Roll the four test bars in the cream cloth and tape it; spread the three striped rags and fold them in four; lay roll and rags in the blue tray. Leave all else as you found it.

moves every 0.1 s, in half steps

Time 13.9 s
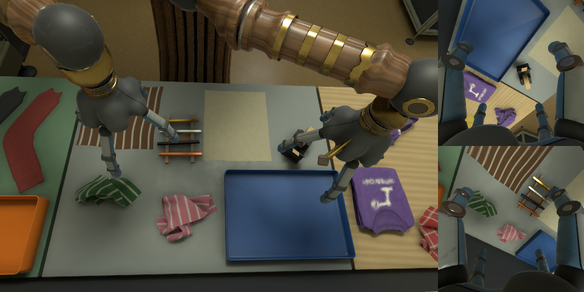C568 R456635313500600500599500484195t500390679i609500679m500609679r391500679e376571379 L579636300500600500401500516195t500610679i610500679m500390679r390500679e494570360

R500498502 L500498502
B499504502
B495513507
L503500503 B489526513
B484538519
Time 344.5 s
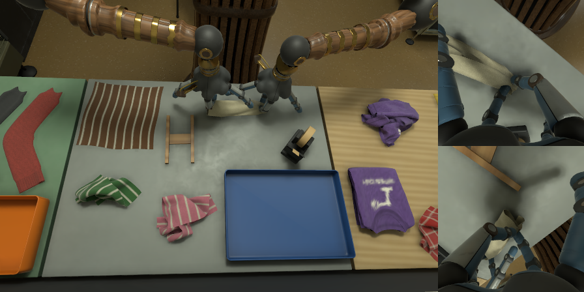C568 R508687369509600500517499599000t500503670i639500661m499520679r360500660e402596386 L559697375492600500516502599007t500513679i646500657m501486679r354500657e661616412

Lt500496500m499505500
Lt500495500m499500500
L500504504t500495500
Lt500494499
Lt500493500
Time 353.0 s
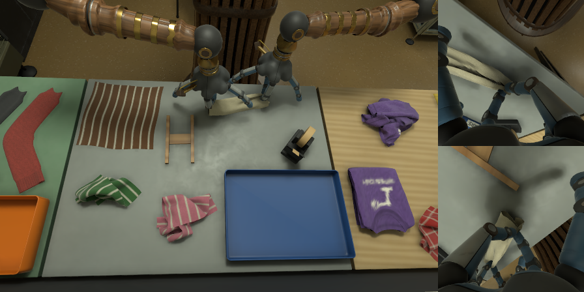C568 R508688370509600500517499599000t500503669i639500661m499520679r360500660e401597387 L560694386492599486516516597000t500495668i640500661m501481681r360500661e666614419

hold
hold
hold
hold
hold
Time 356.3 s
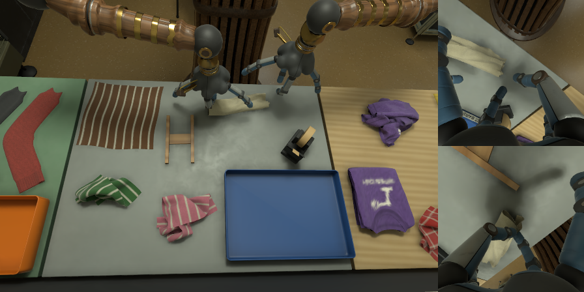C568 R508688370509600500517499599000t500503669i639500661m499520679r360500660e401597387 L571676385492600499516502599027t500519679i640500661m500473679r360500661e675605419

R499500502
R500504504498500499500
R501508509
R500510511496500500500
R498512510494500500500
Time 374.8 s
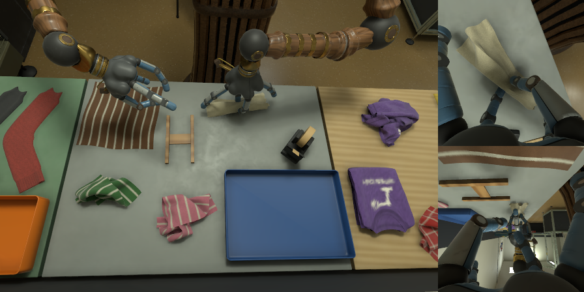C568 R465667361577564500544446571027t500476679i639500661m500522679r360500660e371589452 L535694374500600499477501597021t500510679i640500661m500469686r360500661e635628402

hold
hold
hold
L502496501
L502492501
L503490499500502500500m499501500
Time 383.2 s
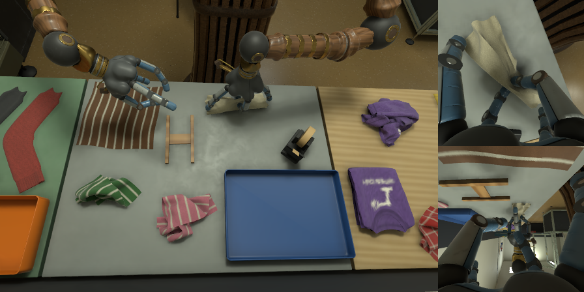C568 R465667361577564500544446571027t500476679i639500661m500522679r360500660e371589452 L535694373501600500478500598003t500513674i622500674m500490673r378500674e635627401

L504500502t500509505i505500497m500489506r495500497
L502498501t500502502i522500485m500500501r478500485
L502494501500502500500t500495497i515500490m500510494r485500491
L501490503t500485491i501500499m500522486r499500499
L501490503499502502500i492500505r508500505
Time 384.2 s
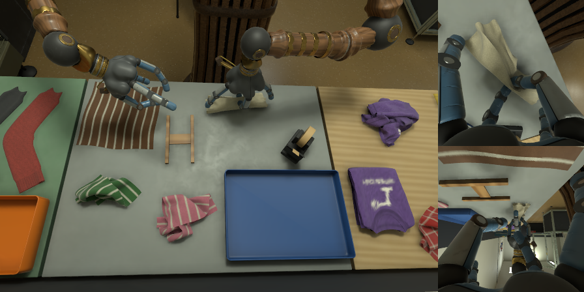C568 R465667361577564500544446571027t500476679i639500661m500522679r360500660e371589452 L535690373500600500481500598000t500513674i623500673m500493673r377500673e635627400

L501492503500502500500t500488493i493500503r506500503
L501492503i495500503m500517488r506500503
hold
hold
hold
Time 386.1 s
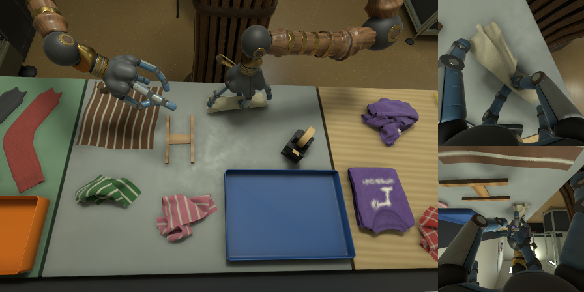C568 R465667361577564500544446571027t500476679i639500661m500522679r360500660e371589452 L535689373500600500482500598000t500512675i615500677m500492673r384500677e635626400

L503490499500502500500
L501488498
L501488498498502499500
L503488499
L503488497500502500500
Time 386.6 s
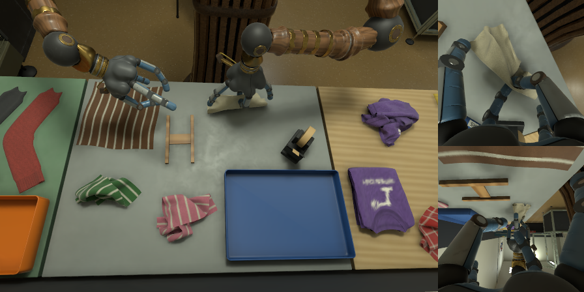C568 R465667361577564500544446571027t500476679i639500661m500522679r360500660e371589452 L535686372501600500483500599000t500512675i615500677m500492673r384500677e635626399

L502488496
L501490498500502500500
L503490499
L503492499
L503494499499502502500
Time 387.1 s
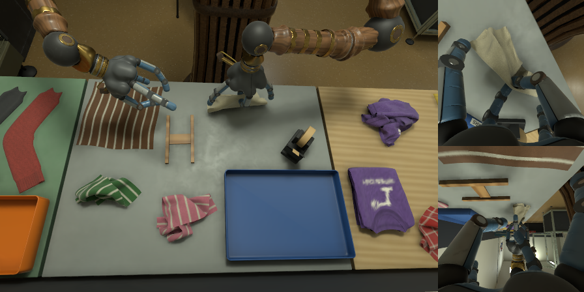C568 R465667361577564500544446571027t500476679i639500661m500522679r360500660e371589452 L535685371501600500485500599000t500512675i615500677m500492673r384500677e635625398

L502494501
L502496501500500500500
hold
hold
hold
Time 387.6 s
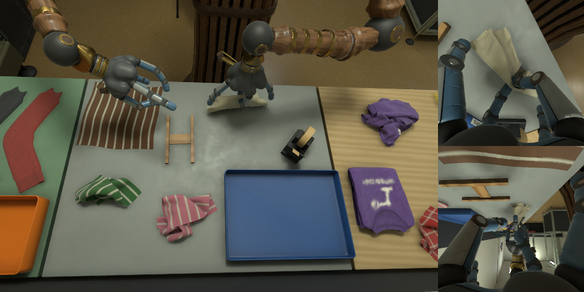C568 R465667361577564500544446571027t500476679i639500661m500522679r360500660e371589452 L535684371500600500485500599000t500512675i615500677m500492673r384500677e635625397

hold
L502500505
L501504509500498500500
L501508513500496500500
L500510515
L500512515500498500500
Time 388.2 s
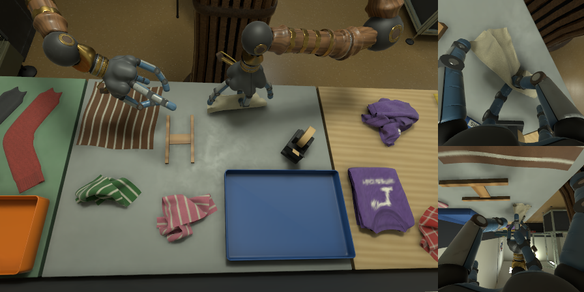C568 R465667361577564500544446571027t500476679i639500661m500522679r360500660e371589452 L535686372501600500484500599000t500512675i615500677m500492673r384500677e635626399

L500512515500496500500
L501512513
L503512514
L502512516500498500500
L500512515
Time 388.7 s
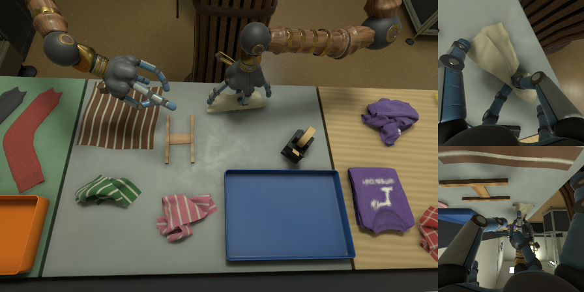C568 R465667361577564500544446571027t500476679i639500661m500522679r360500660e371589452 L535690376501600500481500598000t500512675i615500677m500493673r384500677e635627402

L498510514
L499510513
L500508511
L501506509499498502500
hold
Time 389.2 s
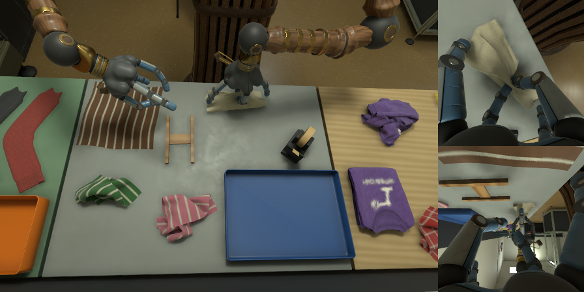C568 R465667361577564500544446571027t500476679i639500661m500522679r360500660e371589452 L534692379500600500480500598000t500512675i615500677m500493673r384500677e635628403

L503500503500500500500
hold
hold
L501498503i501500500m500517489
L501496503t500494496i508500496m500509494r492500496e499498491
Lt500506501i520500489m500493501r480500489
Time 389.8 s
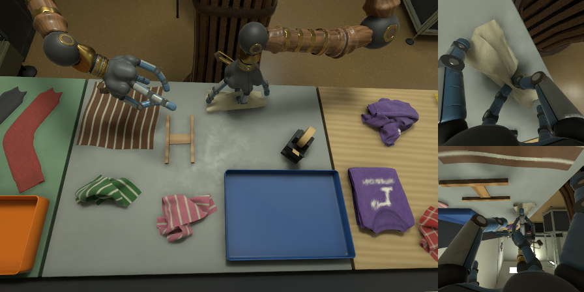C568 R465667361577564500544446571027t500476679i639500661m500522679r360500660e371589452 L534692379500600500480500598000t500512675i617500676m500492673r383500676e635628403

L502498501t500514504i522500487m500482505r480500488
Lt500515504i519500487m500480506r484500489
Lt500509503i513500490r486500489
Li508500493m500494502
hold
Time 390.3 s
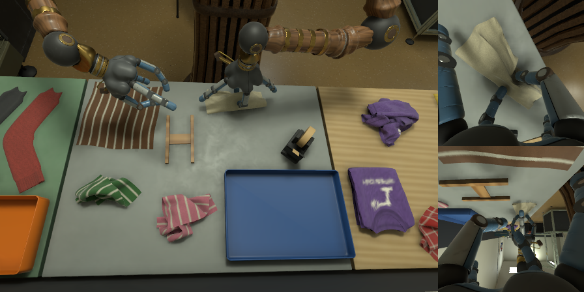C568 R465667361577564500544446571027t500476679i639500661m500522679r360500660e371589452 L534692379500600500480500598034t500527679i644500659m500473679r356500659e635628402

hold
hold
hold
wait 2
L501488503
L501476503
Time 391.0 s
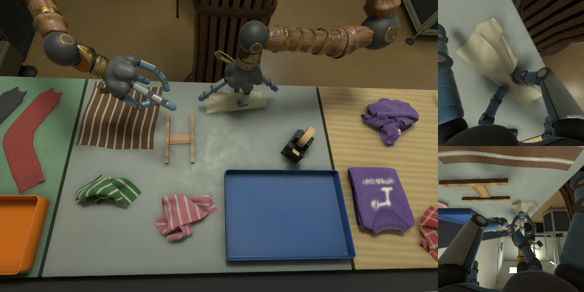C568 R465667361577564500544446571027t500476679i639500661m500522679r360500660e371589452 L534691379500600500480500598035t500527679i646500657m500473679r354500658e635628402

L502468501
L502464501
L502464501
L503466503500502500500
L508472501500514500500
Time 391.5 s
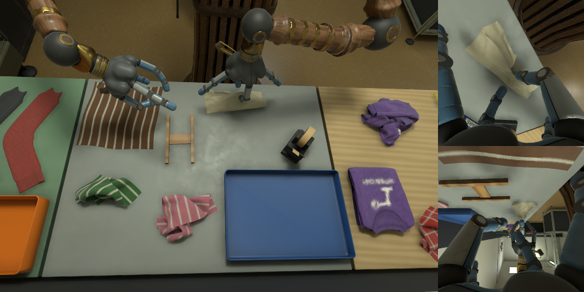C568 R465667361577564500544446571027t500476679i639500661m500522679r360500660e371589452 L534681379500600500482500598035t500527679i646500657m500473679r354500658e635627401

L517476501500528500500
L529478499500532500500
L540478497500532500500
L549478497500530500500
L555478497500530500500e554450484
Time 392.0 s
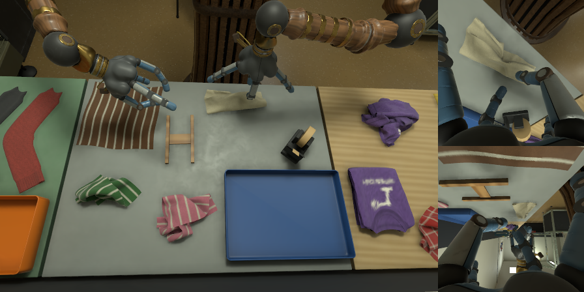C568 R466667361577564500544446571027t500476679i639500661m500522679r360500660e371589452 L542676378500600499509501600035t500527679i646500657m500473679r354500658e644619395

L557482498501528498500
L555484497501524498500
L551486497502522501500
L546486499502522501500
L540488502498526504500
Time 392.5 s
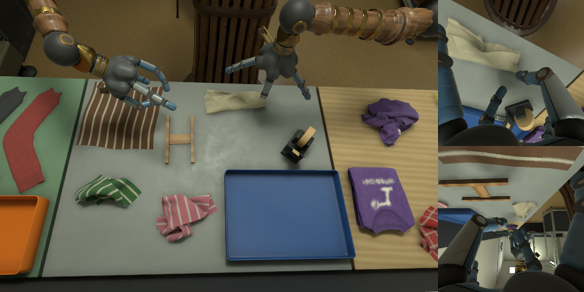C568 R466667361577564500544446571027t500476679i639500661m500522679r360500660e371589452 L556672377500600500533500594035t500527679i646500657m500473679r354500658e659606395

L534488501494532508500
L534490501494536510500
L536490502494536510500
L535490504495534511500
L533490503495534511500
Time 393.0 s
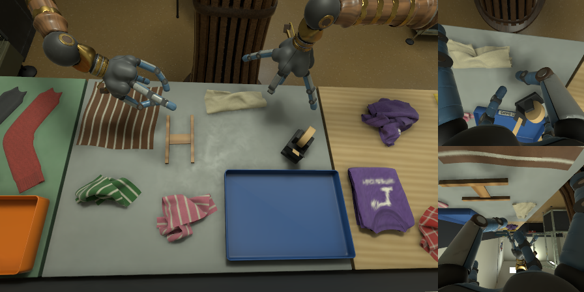C568 R466667361577564500544446571027t500476679i639500661m500522679r360500660e371589452 L566669377489599496563510577035t500527679i646500657m500473679r354500658e674593400

L534490501495532511500
L534490501494532510500
L533492503494532510500
L532492502495530511500
L530492501496528509500e535440519
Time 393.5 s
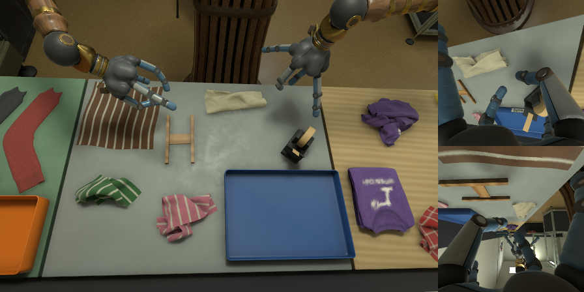C568 R466667361577564500544446571027t500476679i639500661m500522679r360500660e371589452 L573667377479598495581520556035t500527679i646500657m500473679r354500658e686578407

L530492501496528509500
L528492501496526509500
L526494500494524508500
L525494502495522507500
L523494503498520506500
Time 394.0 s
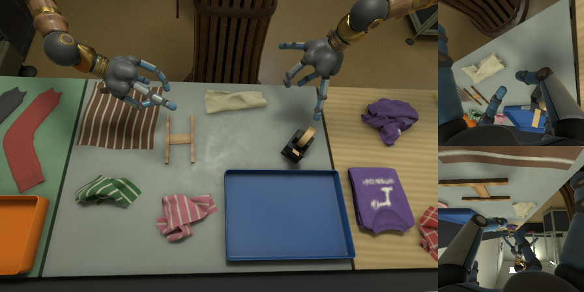C568 R466667361577564500544446571027t500476679i639500661m500522679r360500660e371589452 L581665377471596497590529532035t500527679i646500657m500473679r354500658e693564412

L519494501498518506500
L517496501498516506500
L516496502498512506500
L514498504498510504500
L510498502499508502500
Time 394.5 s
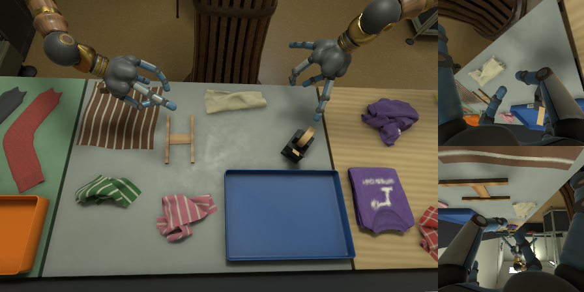C568 R466667361577564500544446571027t500476679i639500661m500522679r360500660e371589452 L585664377467594499592533519035t500527679i646500657m500473679r354500658e696555414

L506498502499504502500
L504498502
hold
L501500503
hold
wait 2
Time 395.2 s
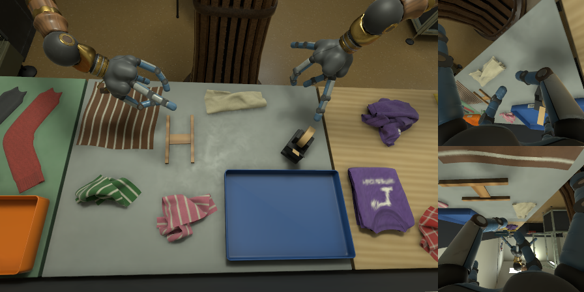C568 R466667361577564500544446571027t500476679i639500661m500522679r360500660e371589452 L585664377466594500592533518035t500527679i646500657m500473679r354500658e696554415

R504498502498498504500t500501500i507500496m500501500r494500497 L499500502498508499500t500498500m500502500
R506498502494494508500 L499500502494516498500t500493497i498500502m500509496r502500502
R507498503494492510500e490478476 L500500500493522495500t500498500i500500501m500502500r499500500
R509500504493490512500i501500500 L499500502493524495500t500496498i499500501m500507497r501500501
R514500504491490516500 L499500502493528495500t500489494i496500503m500516491r505500504
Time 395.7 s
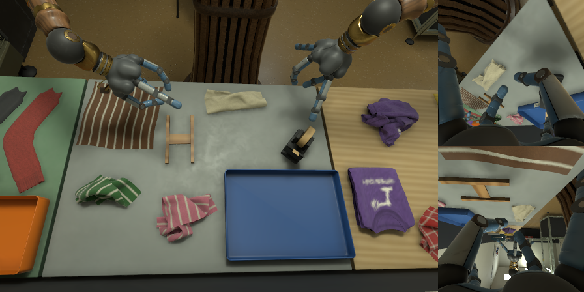C568 R467667361573568502544451575027t500477679i646500657m500523679r353500657e370585447 L585664377468595500595532505026t500523678i646500658m500477678r354500657e694551410

R514500504489488517500 L497502503491532496500t500499500i500500499m500501500r500500499
R516498504489486517500 L497502501489534495500t500495498i501500499m500507497r499500499
R516498504489486517500 L498502504490534494500t500507504i507500494m500490506r493500494
R516500504488486519500 L498502504490534494500t500499500i505500496m500501500r495500496
R517500505488486519500 L497502501490536494500t500505503i505500496m500492504r495500496
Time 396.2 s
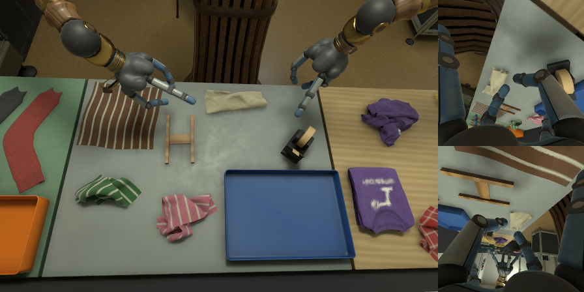C568 R470668362561579502541466585027t500477679i646500657m500523679r354500657e368579439 L585665377473596501593526473017t500519677i642500661m500483676r358500661e690546400

R518500503488488519500 L497502501490536494500i502500498r497500497
R518500503489488517500 L497504503492534494500
R517500505490488518500 L497504503492532494500i502500498r497500497
R517502505491488516500 L497502501492530494500i503500497r496500496
R516502504492488514500 L497502503493528495500
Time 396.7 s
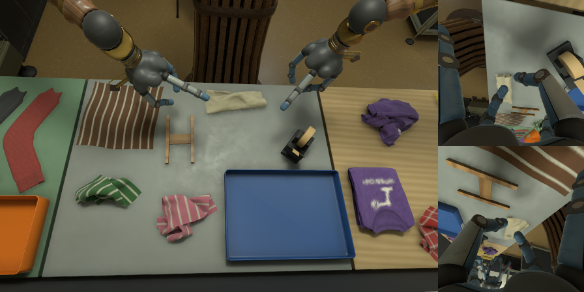C568 R475669362545589500534483593027t500477679i646500657m500523679r354500657e368575428 L584666377479598500579517440025t500522679i643500660m500477678r357500660e685541390

R517502505495490511500 L497504503495528496500
R516502504498490510500 L495504502495528496500i504500496r497500497
R516502504498490510500 L495504502495526496500
R516502502498490510500 L495504502495524496500
R517502505498492510500 L495504502497522497500
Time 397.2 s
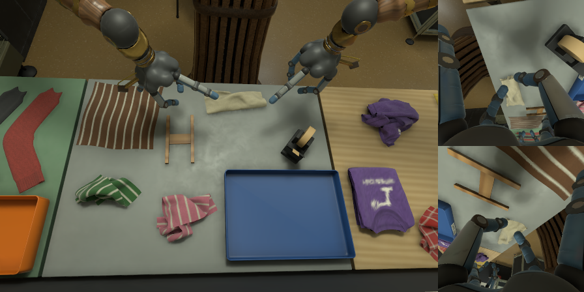C568 R478670363537593501527488596027t500477679i646500657m500523679r354500657e371574418 L583668377483598500563511423025t500522679i643500660m500477678r358500661e679537382

R516502504498492510500 L494504504496522498500r497500497
R517504505496492509500 L492506503496524498500
R517504505496492509500 L492506503497524497500e481506479
R518504503498492510500 L492506503495522496500r497500497e491518490
R518504503498490510500 L490506504495522496500e488518486
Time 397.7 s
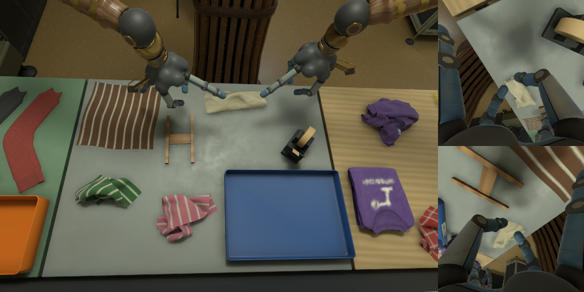C568 R482671363528596502520492598027t500477679i646500657m500523679r354500657e375575408 L581669378486599501545507411026t500522679i643500660m500477678r359500662e674538377

R520504504498490510500 L490506504497524497500r497500497
R520504504498490510500 L488508502495526496500r497500497
R520506504498490510500 L488508502494528498500r494500494
R521508507497490512500 L488508504495528496500r493500494e480514481
R524506506495490511500e534500449 L487508505495530496500e488526488
